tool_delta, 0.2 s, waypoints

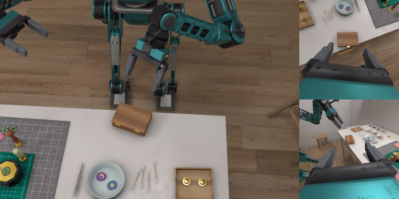R -386 887 704, 84 23 -49, -46 -18 -87, 94. L -37 931 586, -32 81 -49, -83 1 55, 93. Camera 1854, -1 88 48, 100 1 0

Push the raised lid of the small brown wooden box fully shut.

done
